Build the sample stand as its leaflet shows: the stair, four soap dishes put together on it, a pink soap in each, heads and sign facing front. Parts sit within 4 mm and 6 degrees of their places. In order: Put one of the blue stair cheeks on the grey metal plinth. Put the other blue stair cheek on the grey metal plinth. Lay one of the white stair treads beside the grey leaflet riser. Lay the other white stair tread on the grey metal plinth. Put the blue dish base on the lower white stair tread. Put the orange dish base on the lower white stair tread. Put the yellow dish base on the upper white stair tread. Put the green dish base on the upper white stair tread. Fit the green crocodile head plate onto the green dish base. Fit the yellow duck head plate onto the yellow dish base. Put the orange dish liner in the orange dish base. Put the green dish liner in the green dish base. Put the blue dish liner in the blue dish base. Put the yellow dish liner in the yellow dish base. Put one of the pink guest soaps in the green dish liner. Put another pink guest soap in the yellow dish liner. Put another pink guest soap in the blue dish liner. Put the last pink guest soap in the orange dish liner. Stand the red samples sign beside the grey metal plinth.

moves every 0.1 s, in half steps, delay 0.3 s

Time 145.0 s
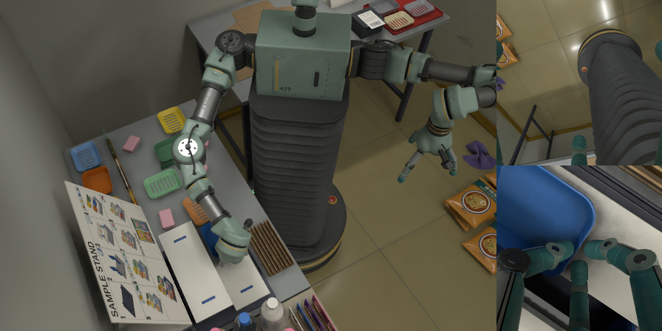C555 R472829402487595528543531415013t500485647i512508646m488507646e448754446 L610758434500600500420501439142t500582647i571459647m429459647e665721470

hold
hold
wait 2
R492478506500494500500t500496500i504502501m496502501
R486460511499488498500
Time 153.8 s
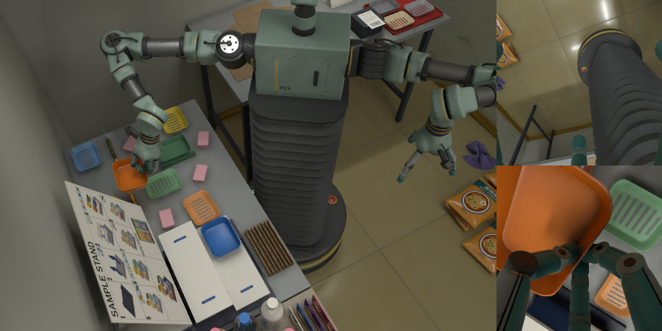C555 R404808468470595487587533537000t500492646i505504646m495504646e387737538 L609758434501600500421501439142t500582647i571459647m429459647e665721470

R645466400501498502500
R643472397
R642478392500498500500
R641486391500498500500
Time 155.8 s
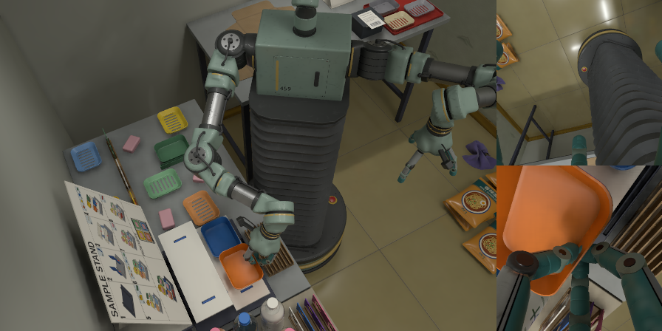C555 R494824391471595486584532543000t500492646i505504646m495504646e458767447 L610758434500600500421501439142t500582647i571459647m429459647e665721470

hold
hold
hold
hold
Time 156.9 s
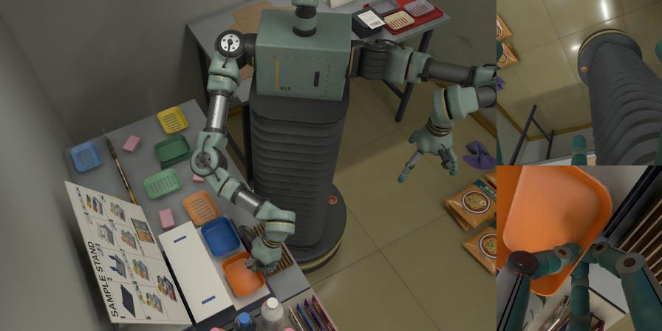C555 R494830390471595485584533543000t500492646i505504646m495504646e460771448 L610758434500600500421501439142t500582647i571459647m429459647e665721470

R496504501502498496500
R494512499501498492500
R493518500503500490500
R494520502
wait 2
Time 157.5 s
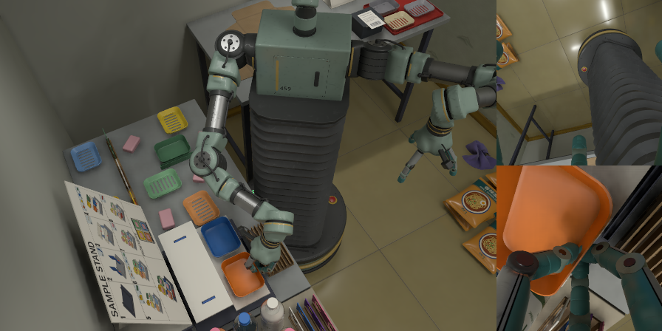C555 R493831389473595486584531544000t500492646i505504646m495504646e459771448 L610758434500600500421501439142t500582647i571459647m429459647e665721470

R500500503499500498500
hold
hold
hold
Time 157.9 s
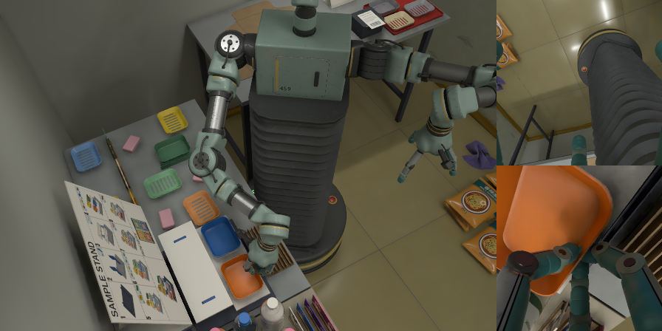C555 R493834389475596487585528544000t500492646i505504646m495504646e459773449 L610758434500600500420501439142t500582647i571459647m429459647e665721470

Rt500512493i486491490m515491489
Rt500501500i499500500m501500500
Rt500499500i501501500m499501500
Rt500498500i502501500m498501500
Rt500497499i503501499m497501499
Rt500495499i504502499m494503499
Rt500495500i504502500m494502500
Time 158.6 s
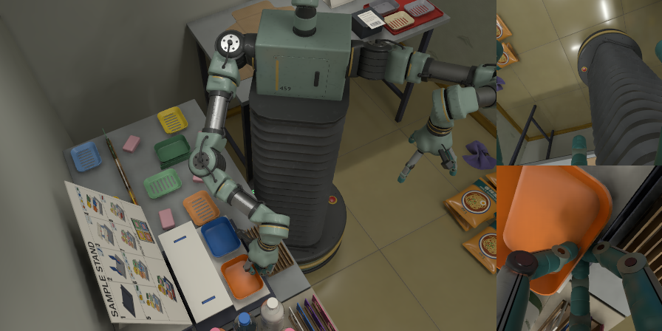C555 R493834389476596486586528544003t500489647i507505647m494505647e459773449 L610758434500600500421501439142t500582647i571459647m429459647e665721470

Rt500498500
R501488504i502501501
R504476505t500501500
R508464507
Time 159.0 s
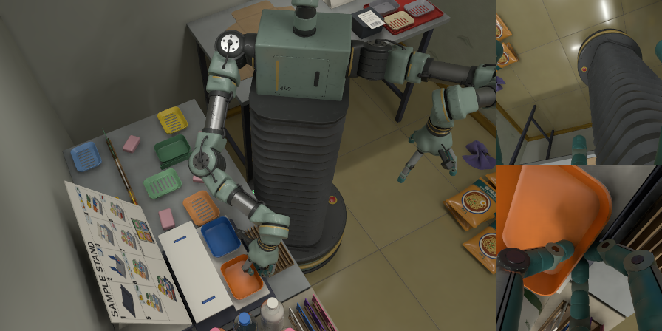C555 R493835389476596486586528544013t500484646i511507646m488507646e459773449 L610758434500600500421501439142t500582647i571459647m429459647e665721470

R508458507i501500500
R506464508
hold
R501488504
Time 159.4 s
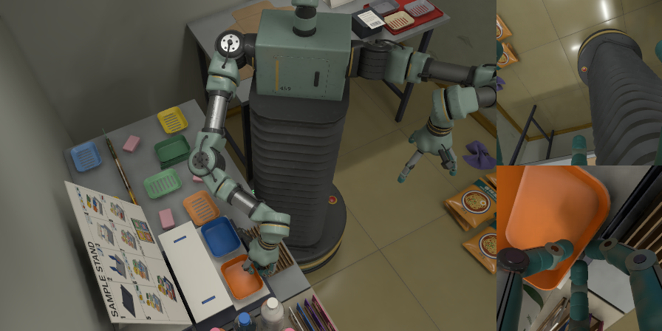C555 R493832390476596486586528544014t500485646i512508647m487507647e458772449 L610758434500600500420501439142t500582647i571459647m429459647e665721470

hold
hold
hold
R498496504
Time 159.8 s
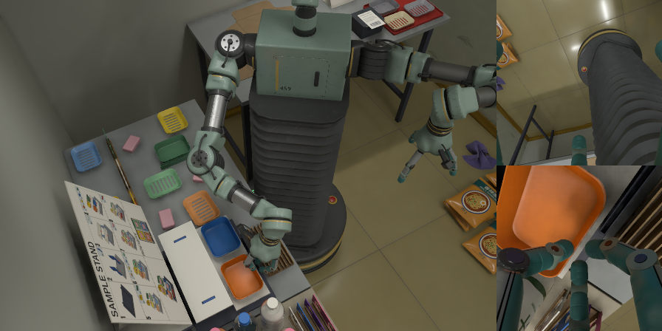C555 R495828390476596486585528544014t500485646i513508646m487507647e458770448 L610758434500600500421501439142t500582647i571459647m429459647e665721470

R494488509502502499500t500496500i504502500m496502500
R486472521500508497500
R472460536502514496500
R459454551502520493500
R439454569503528490500
R416458588506534488500
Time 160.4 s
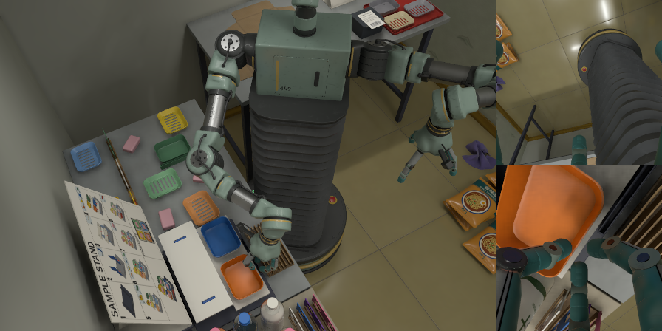C555 R494827391476596487586527543020t500482646i515509646m485509647e457769448 L610758434500600500421501439142t500582647i571459647m429459647e665721470

R395464603505540486500
R377470613506544485500
R367476616505546484500e354480596
R360480616505548484500e357482613
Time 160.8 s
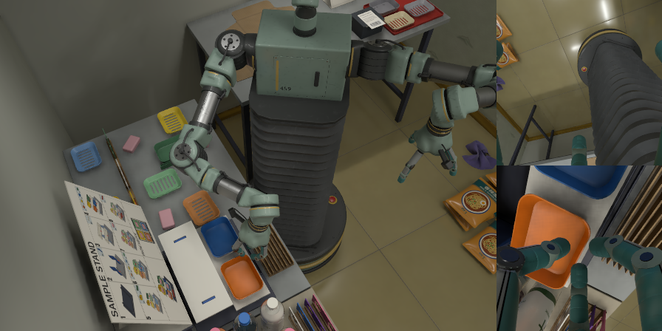C555 R484819403480598492593522529022t500481646i517510646m483509647e437763453 L610758434500600500421501439142t500582647i571459647m429459647e665721470

R355486613502548483500e365486630
R352490610502548483500e374486645
R349494605500548483500
R346498602500546483500
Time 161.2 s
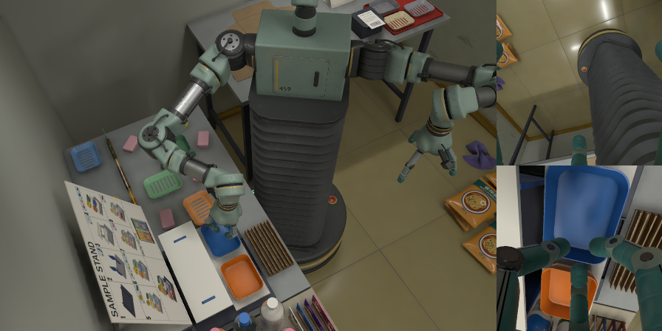C555 R466816418486599497599514508022t500481646i517510646m483509647e419760465 L610758434500600500420501439142t500582647i571459647m429459647e665722470

R344502596498546484500
R340504591496546485500
R340508586494548485500
R339510582494548485500
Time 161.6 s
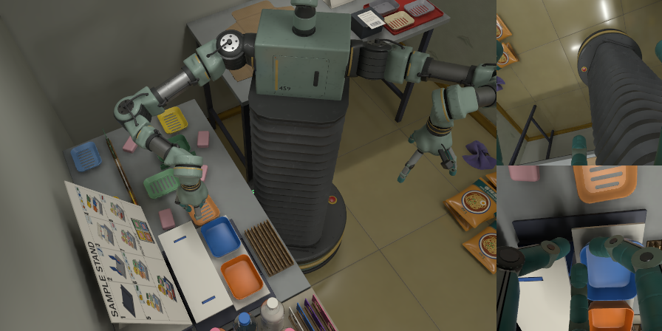C555 R439815437497600500598503478022t500481646i517510646m483509647e396756497 L610758434500600500421501439142t500582647i571459647m429459647e665721470

R338514578492548486500
R334518573492546486500
R332522567490546487500
R333528561489546488500
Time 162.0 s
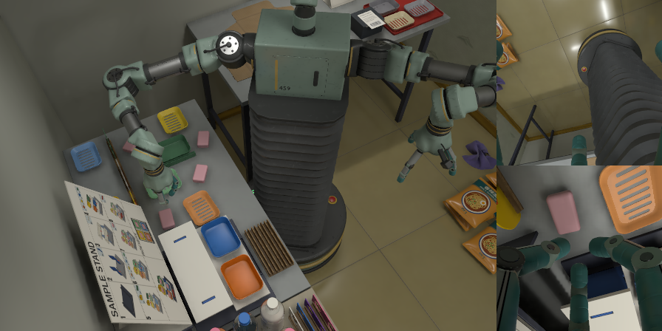C555 R413817451505600497588494453022t500481646i517510646m483509647e388747522 L609758434500600500421501439142t500582647i571459647m429459647e665721470

R337534553487546490500
R347540546488544491500
R362544537490540493500
R384546525491534494500
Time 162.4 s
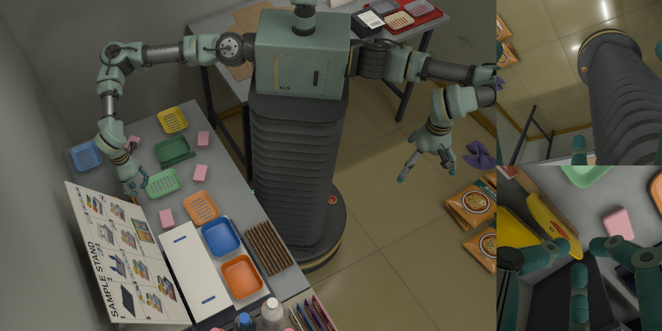C555 R386821461512599489572484433022t500481646i517510646m483509647e387740534 L609758434500600500421501439142t500582647i571459647m429459647e665721470

R409550516492530496500
R432552506493526498500
R454552502493520498500
R469546499494516499500
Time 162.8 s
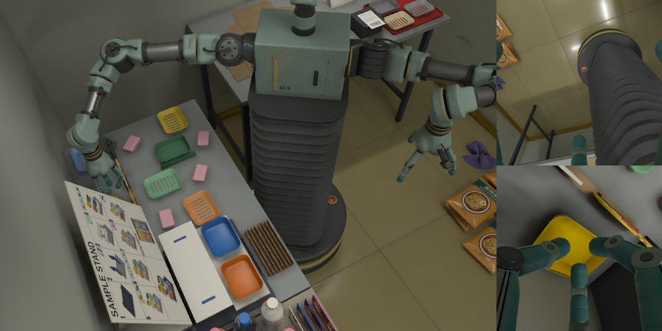C555 R364829466513597481555477420022t500481646i517510646m483509647e387743533 L609758434501600500421501439142t500582647i571459647m429459647e665721470

R483536498494512499500
R492520499497508500500
hold
hold
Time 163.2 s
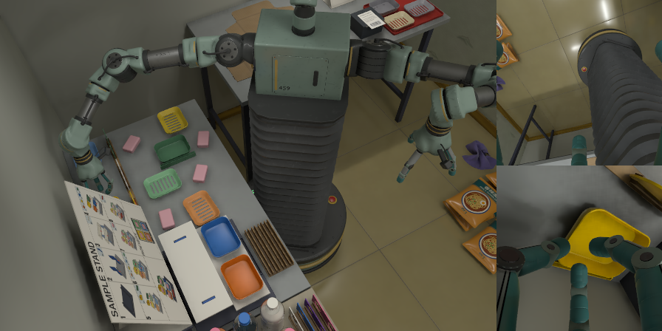C555 R356837466513596476545473415022t500481646i517510646m483509647e388749529 L609758434501600500421501439142t500582647i571459647m429459647e665721470

hold
hold
hold
hold
R506496501
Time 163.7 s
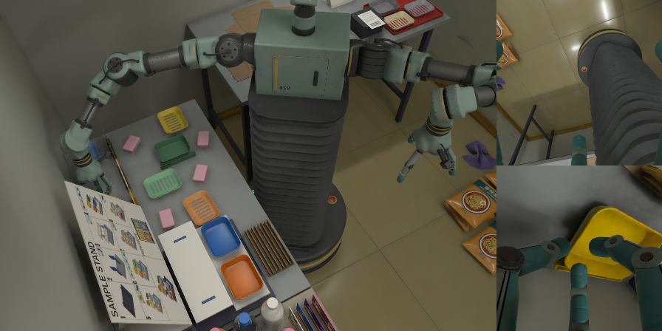C555 R355839465512596475543472414022t500481646i517510646m483509647e388750528 L609758434501600500421501439142t500582647i571459647m429459647e665721470

R507496500
hold
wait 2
R503510498
R505524494
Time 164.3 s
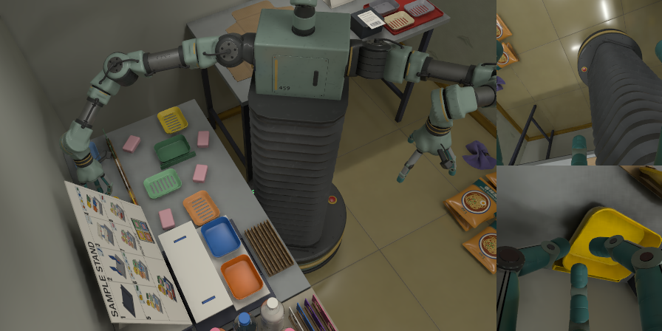C555 R356839465512596475543472414022t500481646i517510646m483509647e388750529 L609758434501600500421501439142t500582647i571459647m429459647e665721470

R506536491
R506540491
R506536491
R507532492
hold
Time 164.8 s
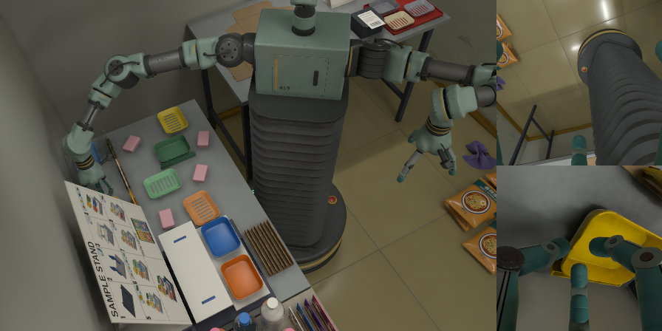C555 R356843464512596475543472414022t500481646i517510646m483509647e389754526 L609758434501600500421501439142t500582647i571459647m429459647e665721470

R504508499
hold
hold
hold
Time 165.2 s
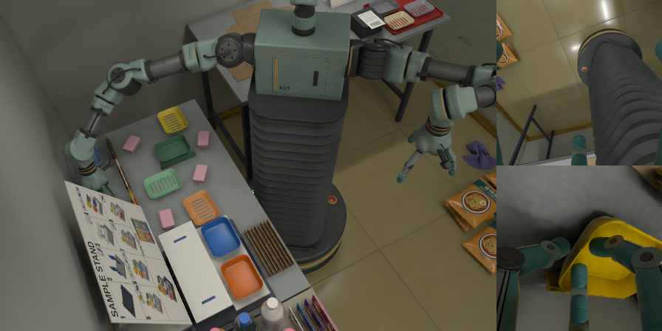C555 R357849463512596475543472414022t500481646i517510646m483509647e390757524 L609758434501600500420501439142t500582647i571459647m429459647e665721470

Rt500504500i496498500m505497500
hold
Rt500504500i496497500m505497500
Rt500504500i496497500m505497500
Rt500504500i496497500m505497500
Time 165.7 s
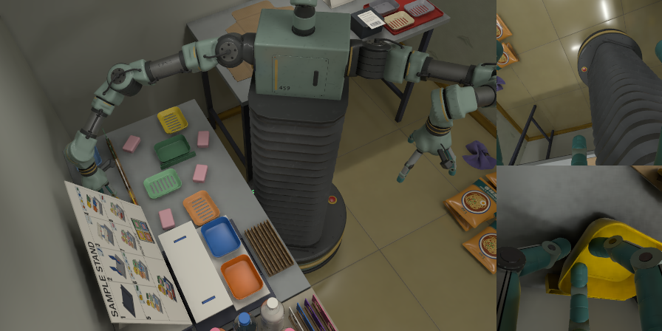C555 R357849463512596475543472414019t500483646i515509647m485508647e390757524 L609758434501600500421501439142t500582647i571459647m429459647e665721470

Rt500504500i495498500m505497499
Rt500504500i495498500m505497499
Rt500499500i495497500m501499500
Rt500499500i495497500
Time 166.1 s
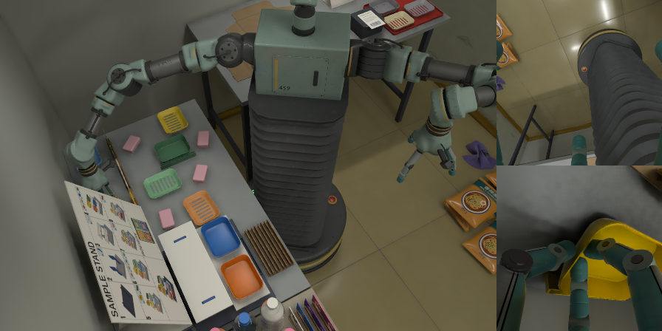C555 R357849462512596475543472414007t500488646i511506647m491505647e390757524 L609758434501600500421501439142t500582647i571459647m429459647e665721470

Rt500506497i494496496m507496496
Rt500515493i484490488m518490488
Rt500522487i476486478m527485478
R501486502497500500500t500523486i474485477m528484476
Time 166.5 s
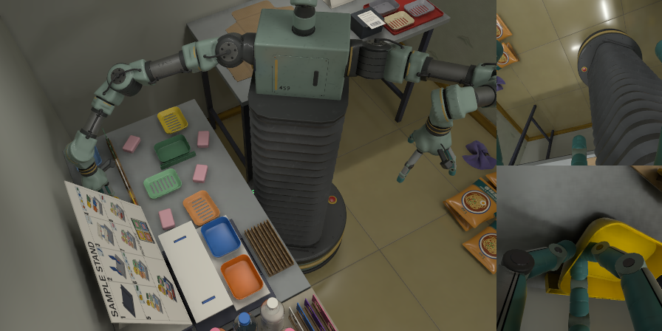C555 R357849462512596475543472414002t500488647i506504647m492504647e390757524 L609758434501600500421501439142t500582647i571459647m429459647e665721470

R501466504489500496500
R504436509486500495500
R513404518489500496500
R531382524m527484477
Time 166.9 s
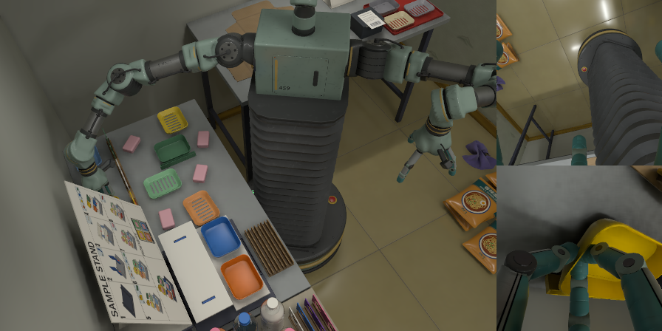C555 R357848462513596475543472414000t500491646i505503646m494503646e390757524 L609758434501600500421501439142t500582647i571459647m429459647e665721470

R549372528
R559378528
R561390527
R551410521e507436552
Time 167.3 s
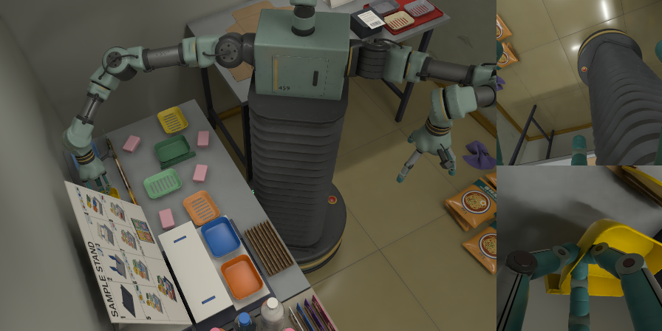C555 R360831465514594469542466416000t500491646i505504646m494503646e387742535 L609758434501600500421501439142t500582647i571459647m429459647e665721470

R540430517e507456535
R526452511
R513472508
hold
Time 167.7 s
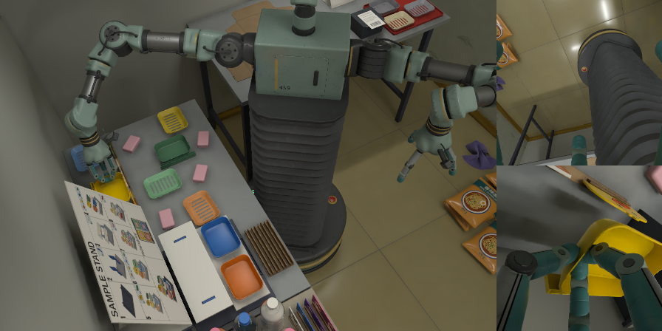C555 R369816469514594469542466416000t500491646i505504646m494503646e388729544 L609758434501600500421501439142t500582647i571459647m429459647e665721470

hold
hold
B501501499
B506507489
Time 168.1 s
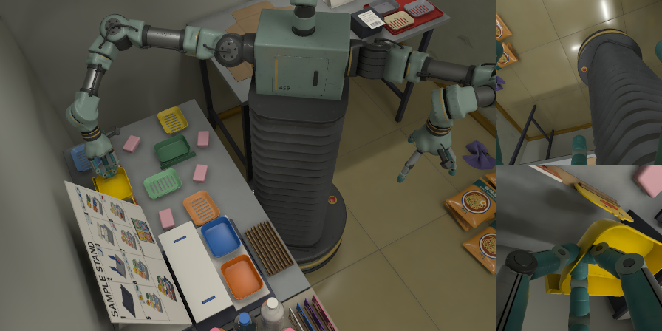C555 R370813470515594469542466416000t500491646i505504646m494503646e389727546 L609758434501600500421501439142t500582647i571459647m429459647e665721470

B515518472
B525529454
B533536443
B535539439
B532536444
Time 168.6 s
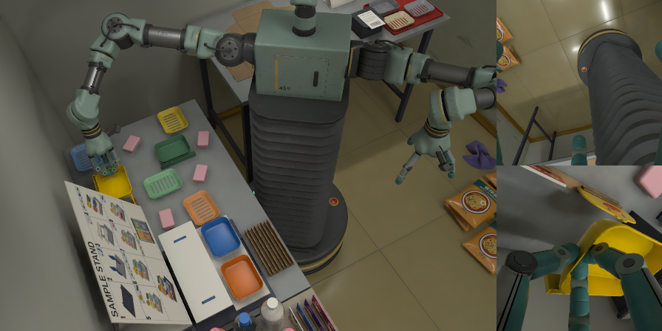C555 R370813473514594469539466414000t500491646i505504646m494503646e392727548 L607757429501600500418501442142t500582647i571459647m429459647e665722463

B524528457
B514515475
hold
hold
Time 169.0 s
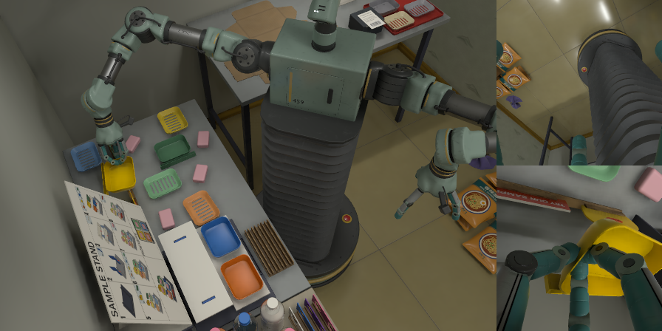C555 R377812482508594468525467409000t500491646i505504646m494503646e409727555 L604759400500600501410501456142t500582647i571459647m429459647e664722426

hold
hold
hold
hold
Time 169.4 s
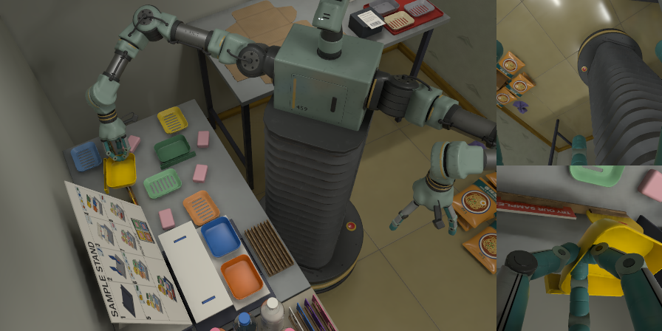C555 R376813488507594466520466408000t500491646i505504646m494503646e413727557 L600757396501600500408501460142t500582647i571459647m429459647e663721417

hold
hold
hold
hold
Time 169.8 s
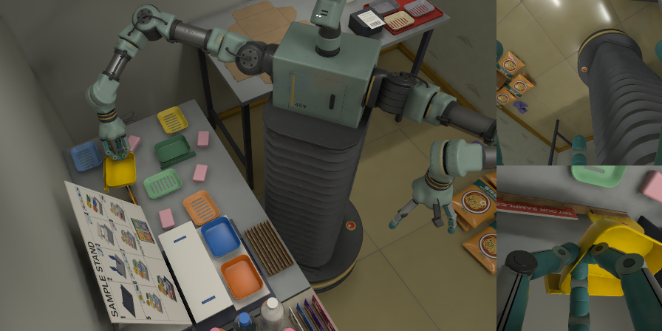C555 R377813486507594467520466408000t500491646i505504646m494503646e413727556 L601758394501600500408501460142t500582647i571459647m429459647e663722417

hold
hold
R506494498
R519484498
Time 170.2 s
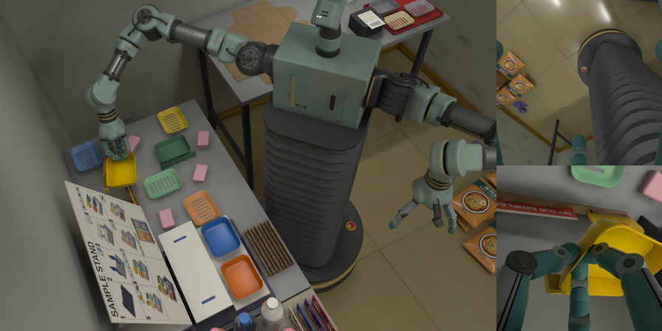C555 R377813487507594467520466408000t500491646i505504646m494503646e413727556 L600758395501600500408501460142t500582647i571459647m429459647e663721417

R538474497500498500500
R563468490500496500500
R586468480500494500500
R613470464500492500500
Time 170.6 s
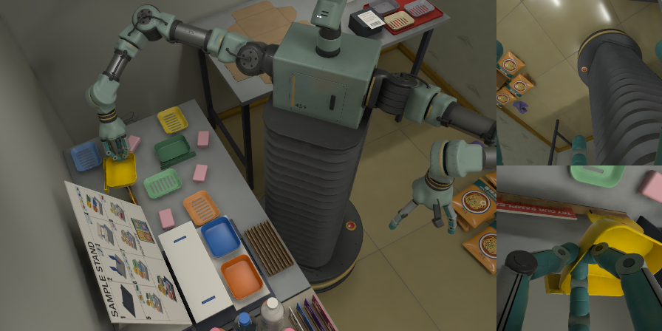C555 R378812486507594467520466408000t500491646i505504646m494503646e413726557 L600758394501600500408501460142t500582647i571459647m429459647e663721416

R634472451500492500500
R647476436499492498500
R649478425499492498500
R645482413499492498500
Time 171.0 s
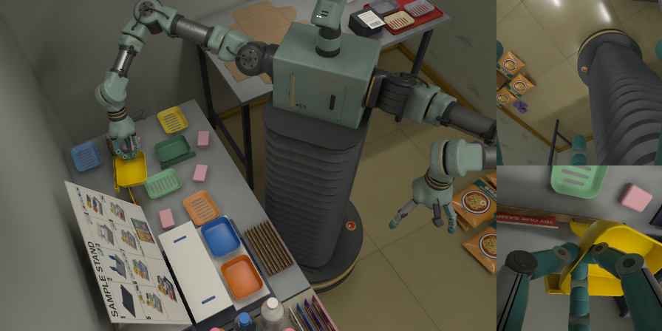C555 R392807483508594467523466409000t500491646i505504646m494503646e415721559 L600758395501600500408501460142t500582647i571459647m429459647e663721416

R638486403499492498500
R629490392500492500500
R619492382499492498500e465650384
R606494372497492500500
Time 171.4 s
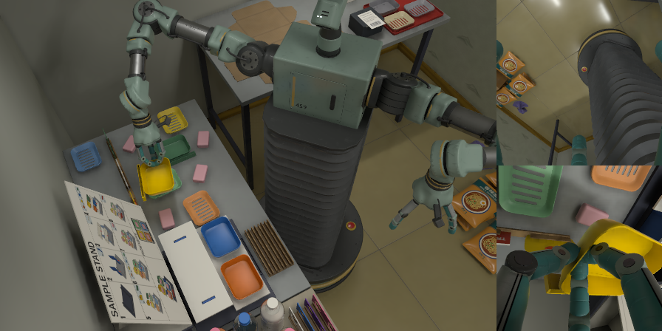C555 R416804470510594468528466410000t500491646i505504646m494503646e412727554 L601758394501600500408501460142t500582647i571459647m429459647e663721416

R597496363497492500500
R587498356498492501500
R576500349498492501500
R563504344498492501500
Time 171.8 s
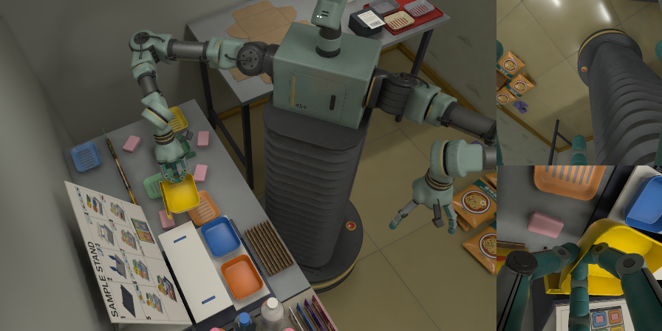C555 R434804451512594468532466411000t500491646i505504646m494503646e407751534 L600758394501600500408501460142t500582647i571459647m429459647e663721416

R550506341498490501500
R536510339500490500500
R526512339500490500500e562536340
R514516349500492500500
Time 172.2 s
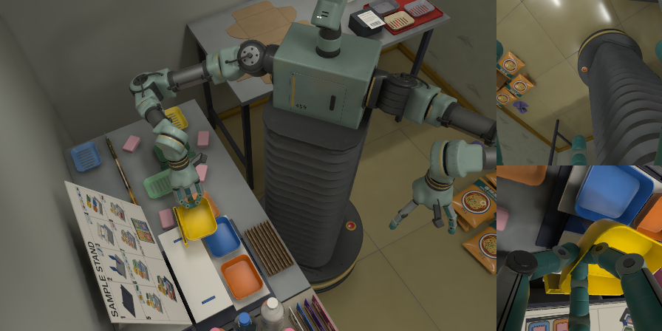C555 R445804430513594468535466413000t500491646i505504646m494503646e409762512 L600758394501600500408501460142t500582647i571459647m429459647e663721416

R503520362498494501500
R494524386498494501500
R491526409
R489526436
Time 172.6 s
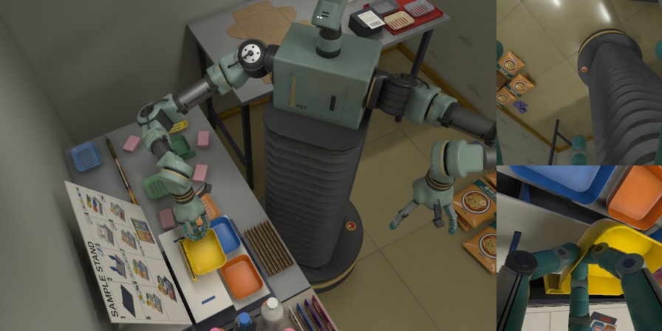C555 R451807400515594470540466415000t500491646i505504646m494503646e421769481 L601758394501600500408501460142t500582647i571459647m429459647e663722417

R489522456497498500500
R492514476
hold
R499502498
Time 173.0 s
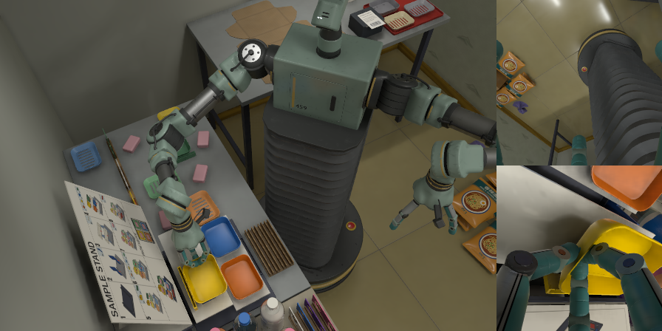C555 R450812385516594471542467416000t500491646i505504646m494503646e428770470 L601758394501600500408501460142t500582647i571459647m429459647e663722417

R498498501498500501500
hold
hold
R496506505495498504500
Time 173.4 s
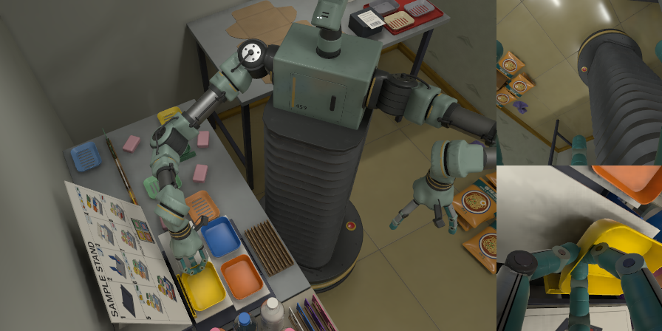C555 R449813383516594470543466416000t500491646i505504646m494503646e429771469 L601758394501600500408501460142t500582647i571459647m429459647e663722417

R495516506492496503500
R494524509492496503500
R496524505494496502500
R498516504
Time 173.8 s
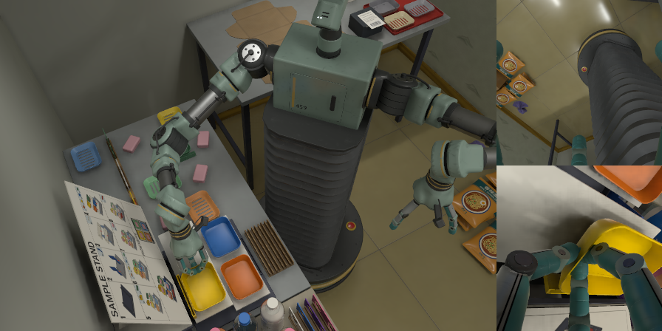C555 R449814383515594469544466417000t500491646i505504646m494503646e429771469 L601758394501600500408501460142t500582647i571459647m429459647e663722417

hold
hold
hold
hold
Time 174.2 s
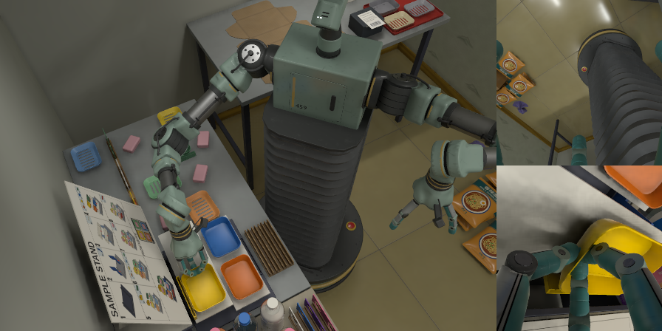C555 R448818383515593467546464419000t500491646i505504646m494503646e429774472 L601758394501600500408501460142t500582647i571459647m429459647e663722417

hold
R498498504
R496498505
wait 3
R502500503
hold
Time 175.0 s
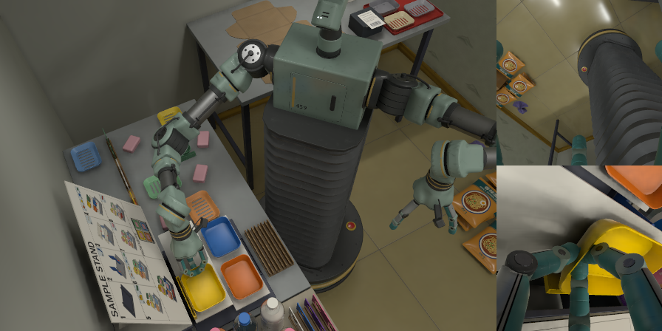C555 R448818383515593466546464419000t500492646i505504646m494503646e429774472 L601758394501600500408501460142t500582647i571459647m429459647e663722417

hold
Rt500516491i480488485m521488484
Rt500506497i493495495m508495495
Rt500499500i501500500m499500500
Rt500498500i502501500m498501500
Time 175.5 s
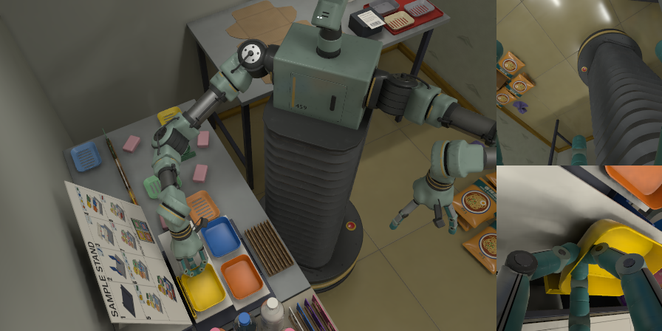C555 R448818383515593466546464419000t500492646i505504646m494504646e429774472 L601758394501600500408501460142t500582647i571459647m429459647e663722417

Rt500497500i503501500m498501500
Rt500496500i503501500m497501500
hold
Rt500499500i502501500
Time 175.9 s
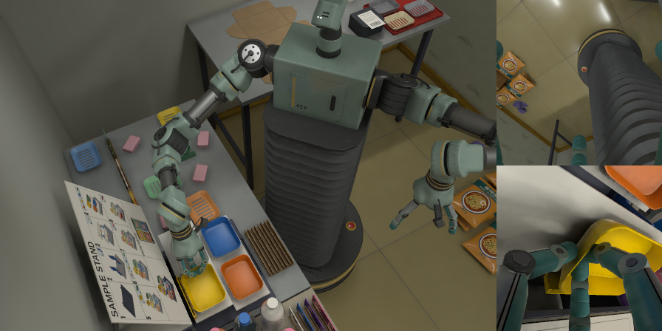C555 R448818383515593466546464419004t500489646i507506646m492506647e429775472 L601758394501600500408501460142t500582647i571459647m429459647e663722417

Rt500501500
Rt500501500i503501500m498501500
R500494503t500499500m498501500
R498484507i503500500m498501500
R496472511
